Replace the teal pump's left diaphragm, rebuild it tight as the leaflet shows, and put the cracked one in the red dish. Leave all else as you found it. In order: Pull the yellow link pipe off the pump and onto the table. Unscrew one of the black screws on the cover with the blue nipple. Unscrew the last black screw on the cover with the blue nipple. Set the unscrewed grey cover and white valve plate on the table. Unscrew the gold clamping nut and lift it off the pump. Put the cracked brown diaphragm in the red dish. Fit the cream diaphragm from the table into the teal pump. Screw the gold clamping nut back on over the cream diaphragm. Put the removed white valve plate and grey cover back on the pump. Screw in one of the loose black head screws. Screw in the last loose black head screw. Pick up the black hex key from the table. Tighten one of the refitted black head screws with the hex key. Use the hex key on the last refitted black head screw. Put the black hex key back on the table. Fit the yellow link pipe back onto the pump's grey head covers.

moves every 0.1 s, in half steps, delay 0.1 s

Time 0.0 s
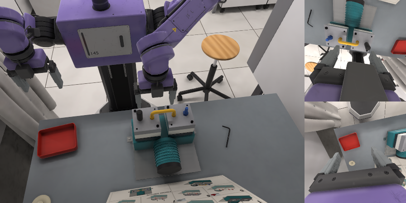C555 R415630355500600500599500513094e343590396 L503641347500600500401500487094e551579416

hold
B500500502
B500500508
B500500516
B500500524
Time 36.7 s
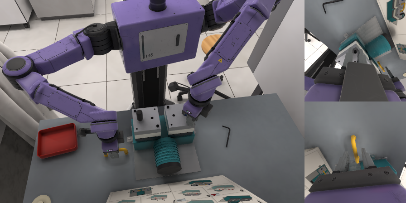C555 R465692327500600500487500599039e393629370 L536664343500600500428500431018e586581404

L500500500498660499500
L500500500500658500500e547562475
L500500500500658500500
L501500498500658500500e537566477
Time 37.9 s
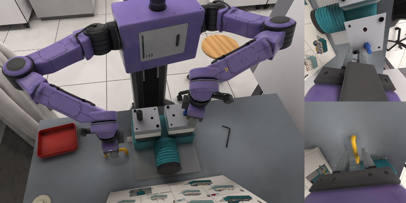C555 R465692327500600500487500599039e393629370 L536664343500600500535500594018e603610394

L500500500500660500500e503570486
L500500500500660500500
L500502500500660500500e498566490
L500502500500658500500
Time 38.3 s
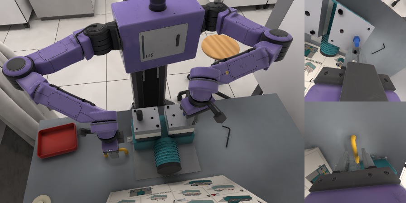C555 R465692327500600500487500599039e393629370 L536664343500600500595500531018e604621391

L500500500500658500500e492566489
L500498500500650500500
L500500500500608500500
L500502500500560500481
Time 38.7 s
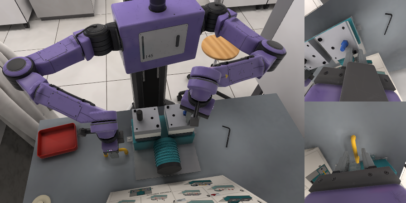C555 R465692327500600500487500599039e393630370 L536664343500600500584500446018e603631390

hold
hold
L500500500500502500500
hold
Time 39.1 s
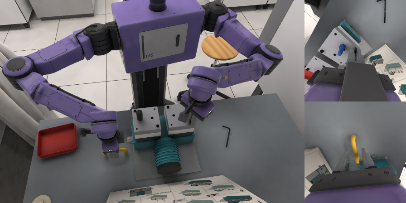C555 R465692327500600500487500599039e393629370 L536664343500600500567500426007e602634389

hold
hold
L500500500500450500500e507486504
L500500500500400500500
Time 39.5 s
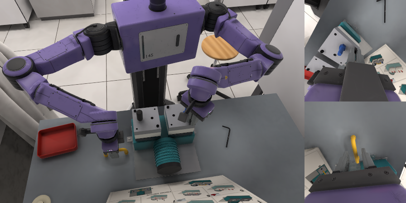C555 R465692327500600500487500599039e393629370 L536664343500600500568500426007e602634389

L500500500500360500500e513446509
L500500500500346500500
L500500500500342500500e508438511
L500500500500342500500
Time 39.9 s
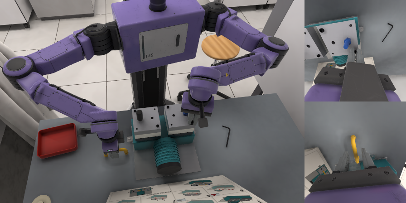C555 R465692327500600500487500599039e393630370 L536664343500600500600500492007e603626390

L500500500500342500500e501438512
L500500500500342500500e498438512
L500500500500340500500
L500500500500340500500e491440513
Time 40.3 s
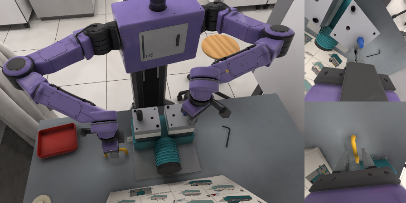C555 R465692327500600500487500599039e393629370 L536664343500600500569500572007e604616392

L500500500500340500500
L500500500500342500500e484440517
L500500500500342500500
L500500500500342500500e477440517
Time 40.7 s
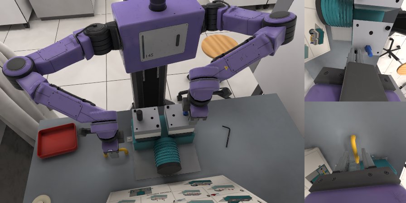C555 R465692327500600500487500599039e393629370 L536664343500600500486500599007e602606395

L500500500500340500500
L500500500500340500500e472442519
L500500500500340500500
L500500500500342500500e463442523
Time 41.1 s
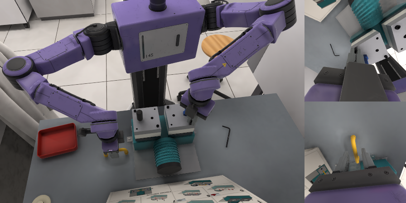C555 R465692327500600500487500599039e393629370 L536664343500600500414500551007e598595398

L500500500500342500500
L500500500500342500500e453444525
L500500500500340500500
L500500500500340500500e443448526
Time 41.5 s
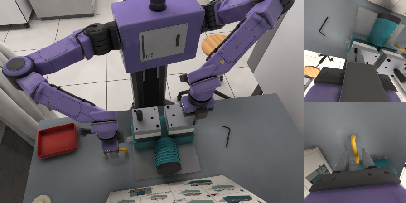C555 R465692327500600500487500599039e393629370 L536664343500600500406500465007e591586402

L500500500500340500500
L500500500500350500500e438458526
L501500498498392499500
L501500498498440499511
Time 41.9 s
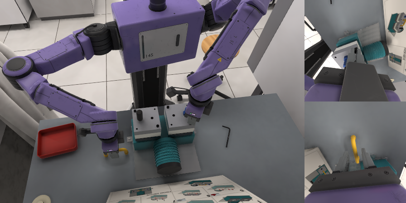C555 R465692327500600500487500599039e393629370 L536664343500600500467500406007e581577407

hold
hold
L502500501
hold
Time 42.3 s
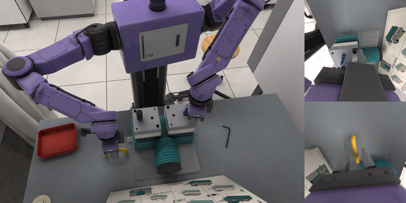C555 R465692327500600500487500599039e393629370 L536664343500600500484500401018e578575408

L500500500500500500500
L500500500
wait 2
L500500500500550500500
L500500500500600500500e544530481
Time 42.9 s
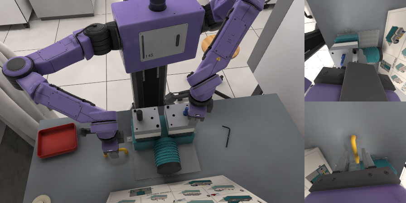C555 R465692327500600500487500599039e393629370 L536664343500600500484500401018e578575408

L500500500500640500500
L500500500500654500500e566550470
L500500500500656500500
L500500500500658500500e559558470
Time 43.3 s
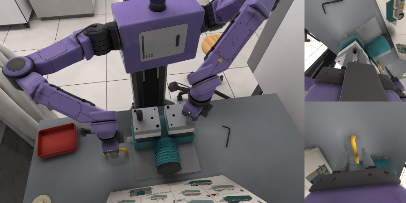C555 R465692327500600500487500599039e393629370 L536664343500600500428500431018e586581405

L500500500500658500500
L502500501500658500500e547562475
L503500499500658500500
L503500499500658500500e537566477
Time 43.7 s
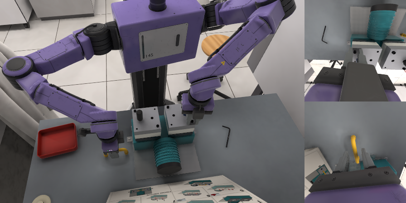C555 R465692327500600500487500599039e393629370 L536664343500600500401500513018e595590400

L500500500498658499500
L500500500498660499500e527566478
L500500500500660500500
L500500500500660500500e518568478
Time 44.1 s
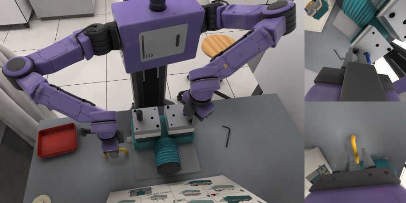C555 R465692327500600500487500599039e393629370 L536664343500600500448500585018e600600397

L500500500500658500500
L500500500500658500500e512568482
L500500500500658500500
L500500500500658500500e506566485
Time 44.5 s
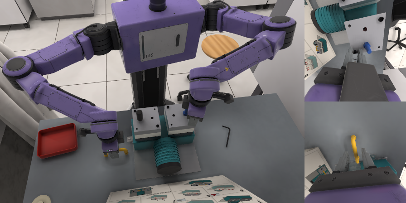C555 R465692327500600500487500599039e393629370 L536664343500600500535500594018e603610394

L500500500500658500500
L500502500500658500500e499566486
L500502500500660500500
L500502500499660502500e496566491
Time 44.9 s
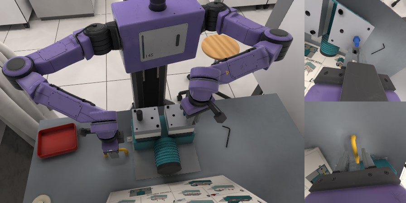C555 R465692327500600500487500599039e393629370 L536664343500600501595500532018e604621391

L500500500499660502500e491566491
L500500500500650500500
L500500500498608499500
L500500500498560499481
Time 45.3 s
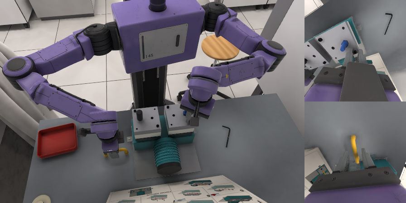C555 R465692327500600500487500599039e393630370 L536664343500600500584500446018e603631390

hold
hold
hold
hold
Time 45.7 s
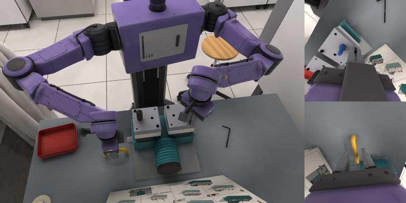C555 R465692327500600500487500599039e393630370 L536664343500600500567500426007e602634389

hold
L502500501500450500500e504486502
L502500501500400500500
L502500501500362500500e513446509
L500500500500346500500e512438511
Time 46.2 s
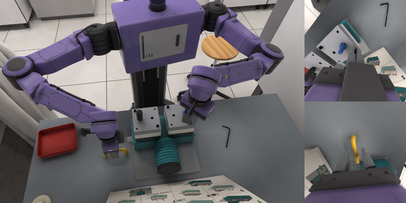C555 R465692327500600500487500599039e393629370 L536664343500600500581500442007e602632390

L500500500502342501500
L500500500502340501500e505436512
L500500500500340500500
L499500502500340500500e498438512
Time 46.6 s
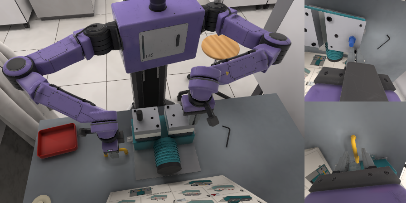C555 R465692327500600500487500599039e393629370 L536664343500600500597500525007e604621391

L499500502500340500500
L499500502500342500500e492440514
L500500500502342501500
L500500500502342501500e484440517
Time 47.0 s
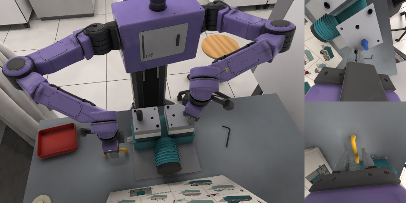C555 R465692327500600500487500599039e393629370 L536664343500600499541501591007e604611394

L500500500502340501500
L500500500500340500500e477440517
L500500500500340500500
L500500500500342500500e469440520
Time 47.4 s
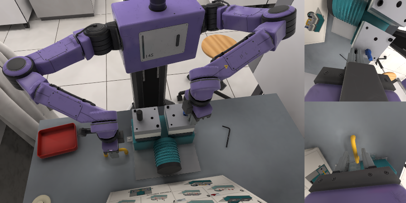C555 R465692327500600500487500599039e393629370 L536664343500600500454500589007e601600397

L500500500500342500500
L500500500500342500500e461442522
L500500500500340500500
L500500500500340500500e452446522
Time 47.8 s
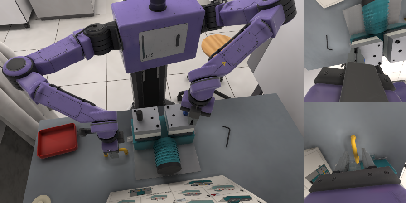C555 R465692327500600500487500599039e393629370 L536664343500600500402500520007e595590400

L500500500500340500500
L500500500500342500500e443450526
L501500498500342500500
L501500498500350500500e437458525
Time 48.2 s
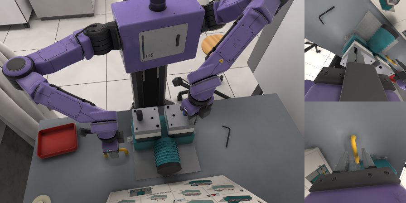C555 R465692327500600500487500599039e393629370 L536664343500600500424500436007e587581404

L501500498500390500500
L501500498500438500511
hold
hold
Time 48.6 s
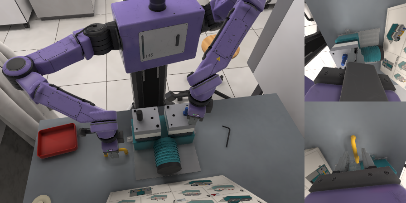C555 R465692327500600500487500599039e393629370 L536664343500600500481500402012e578576408

hold
hold
hold
L501500503500550500500
L501500503500600500500e546528482
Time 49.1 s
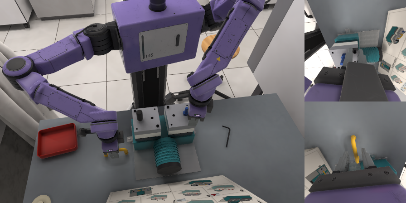C555 R465692327500600500487500599039e393629370 L536664343500600500484500401018e578575408

L502500501500640500500
L501500498500654500500e565550471
L501500498500658500500
L500500500500658500500e558558472
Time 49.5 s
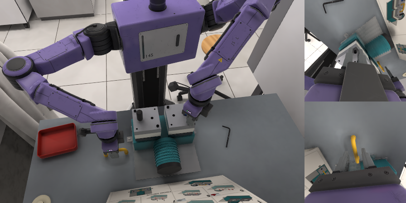C555 R465692327500600500487500599039e393629370 L536664343500600500428500431018e586581405

L500500500500658500500
L500500500500658500500e548562474
L500500500500660500500
L501500498500660500500e537564477
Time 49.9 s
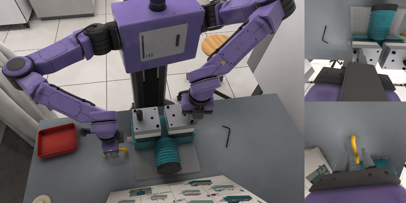C555 R465692327500600500487500599039e393629370 L536664343500600500401500513018e595590400

L500500500500658500500
L500500500500658500500e529566479
L500500500500658500500
L500502500500658500500e521566482
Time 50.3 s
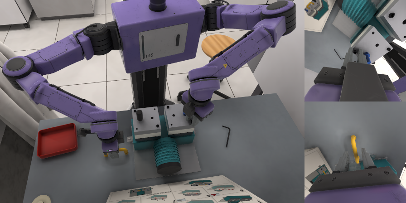C555 R465692327500600500487500599039e393629370 L536664343500600500448500585018e600600397

L500500500500658500500
L500500500500658500500e513566484
L500500500500660500500
L500502500500660500500e508566486
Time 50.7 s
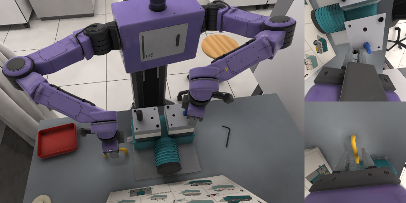C555 R465692327500600500487500599039e393629370 L536664343500600500534500594018e603610394

L502500501500660500500e505566487
L502500501500658500500
L500500500500658500500e498566490
L500502500500658500500
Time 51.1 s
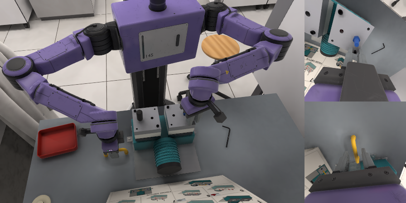C555 R465692327500600500487500599039e393629370 L536664343500600500595500531018e604621391

L500502500500658500500e490568488
L500500500500650500500
L500500500500610500500
L500500500500562500481
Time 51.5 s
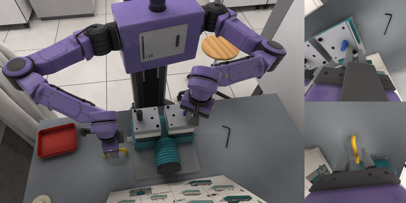C555 R465692327500600500487500599039e393630370 L536664343500600500584500447018e603631390

hold
hold
hold
hold
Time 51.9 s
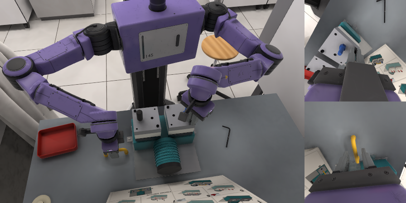C555 R465692327500600500487500599039e393629370 L536664343500600500567500426007e602634389

hold
L500500500500452500500e505488503
L500500500500404500500
L500500500500366500500e513448509
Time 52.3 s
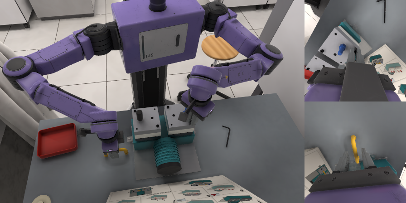C555 R465692327500600500487500599039e393629370 L536664343500600500571500429007e602633389

L500500500500354500500
L500500500500350500500e510438512
L500500500500350500500e504444509
L500500500500348500500
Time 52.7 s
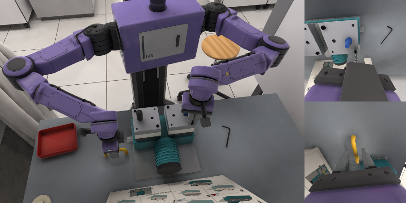C555 R465692327500600500487500599039e393630370 L536664343500600500600500499007e604624391

L500500500500348500500e500438513
L500500500500348500500e495438513
L500500500500348500500
L500500500500348500500e490440515
